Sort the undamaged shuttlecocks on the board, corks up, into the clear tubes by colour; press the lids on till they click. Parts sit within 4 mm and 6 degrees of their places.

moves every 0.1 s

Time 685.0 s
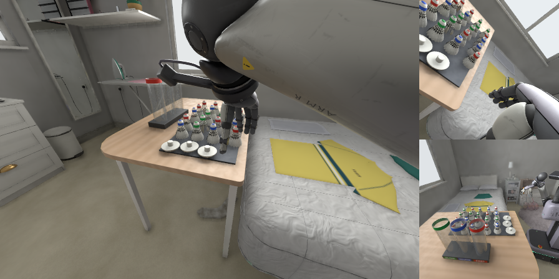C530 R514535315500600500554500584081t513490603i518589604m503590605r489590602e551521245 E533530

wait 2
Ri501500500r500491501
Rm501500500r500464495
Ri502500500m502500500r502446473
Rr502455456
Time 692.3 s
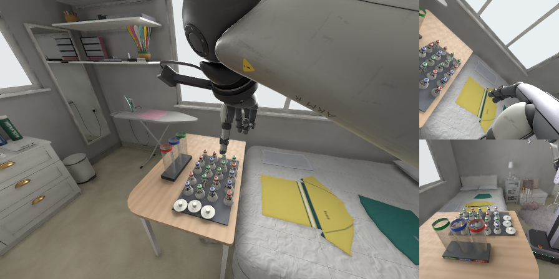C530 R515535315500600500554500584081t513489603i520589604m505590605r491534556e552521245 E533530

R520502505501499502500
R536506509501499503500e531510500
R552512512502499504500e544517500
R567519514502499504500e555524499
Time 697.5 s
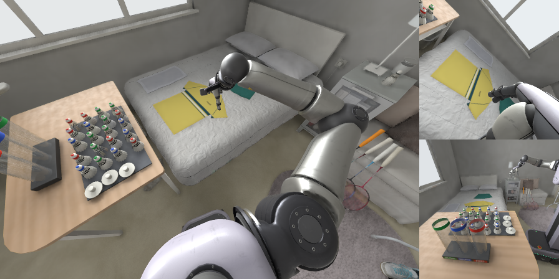C557 R506594358500600500468500595081t513489603i520589604m505590605r491534556e582566305 E479557

R495500501 B528528528
B533533534
B538537538
B542541542
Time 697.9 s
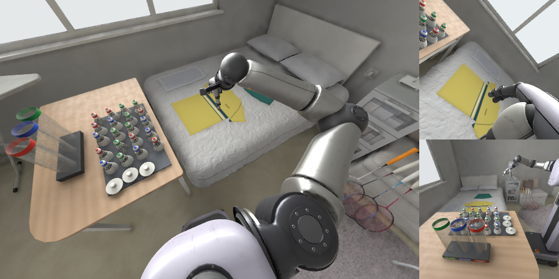C557 R506594358500600500468500595081t513489603i520589604m505590605r491534556e585566304 E479557

B545545546
B547549549
B549550551
B550551552
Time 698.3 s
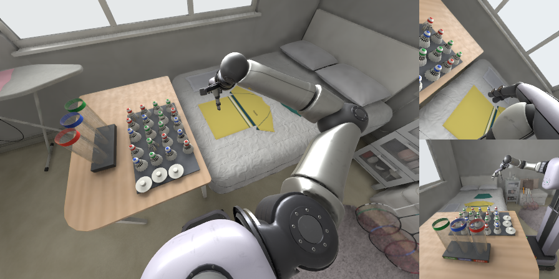C557 R506594358500600500468500595081t513489603i520589604m505590605r491534556e586566303 E479557

B550551552
B549551551
B548550550
B546547548
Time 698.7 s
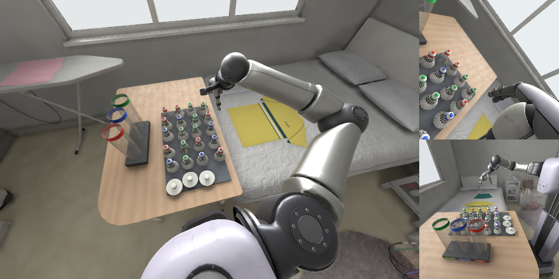C557 R506594358500600500468500595081t513489603i520589604m505590605r491534556e586566303 E479557

B543544545
B540540541
B536536537
B531531532
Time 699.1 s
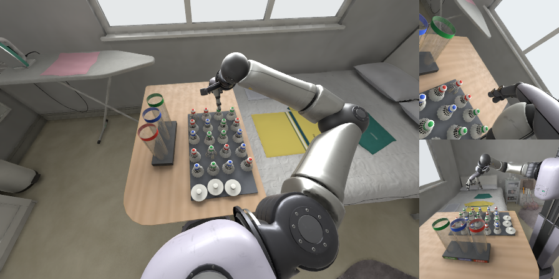C557 R506594358500600500468500595081t513489603i520589604m505590605r491534556e585566303 E479557

B526525526
B520519520
B514513514
B507507508
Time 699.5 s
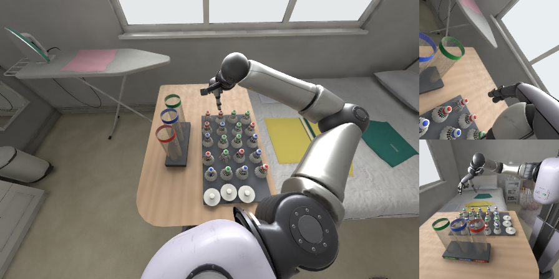C557 R507594358500600500468500595081t513489603i520589604m505590605r491534556e583566305 E479557

hold
hold
hold
hold
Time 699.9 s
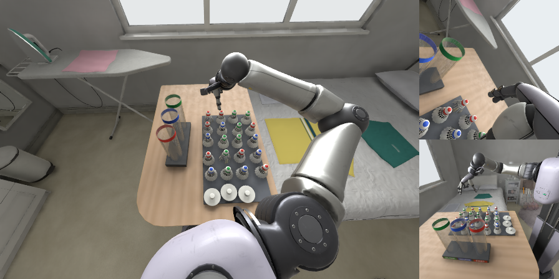C557 R506594359500600500468500595081t513489603i520589604m505590605r491534556e581566306 E479557

hold
hold
hold
hold
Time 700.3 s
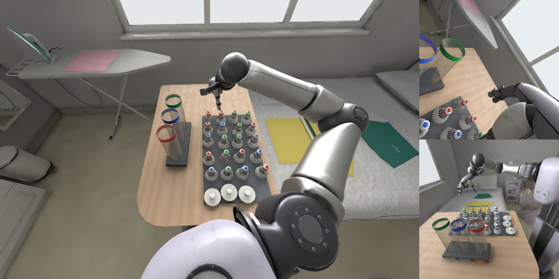C557 R506594358500600500468500595081t513489603i520589604m505590605r491534556e581566306 E479557

R498509499t500508501i500489501m500492500
R496520500t500512501i500485501m500488500
R494536501500501500500t500512501m500488500
R493548501500502500500t500512500i500491500m500488500
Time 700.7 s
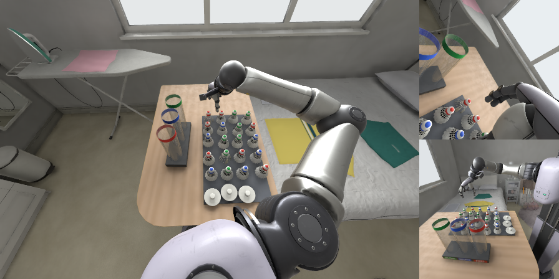C557 R505601359500600500469500595063t513501605i520575605m505578605r491534556e581567306 E479557

R491558501500503500500t500505500m500495500
R490563501500504500500t500505500m500495500
R490565502500504500500t500505500i500498500e490522507
R490566502500504500500t501515499i500494499m500493499r500500498
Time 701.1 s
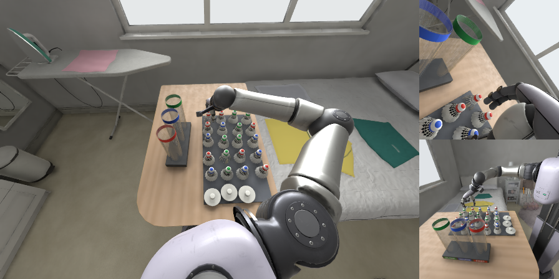C557 R502620360500600500473501596051t513508605i520570606m505572605r491534556e579572308 E479557

R490566501500504500500t500505500i500498500m500497500r500500499
R491566501500504500500t500498500i500501500m500499500r500500501
R491562501501504500500m500502500r500500501
R493557501501503500500
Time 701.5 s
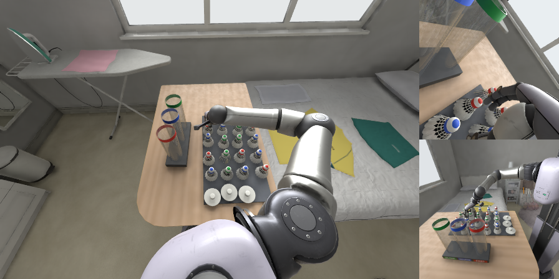C557 R500639360500600499476501597047t513510605i520570605m505570605r491534555e575579310 E479557

R495546500m500501500e488520504
R497535499500501500500e491517502
R498521499
hold
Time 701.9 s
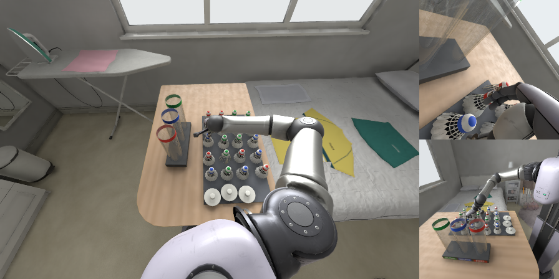C557 R499652360500600499478501598049t513508605i520570605m505571605r491534555e572584311 E479557

hold
hold
hold
R499510499t500504500i500496500m500496500
R498520499t500505500i500495500m500495500
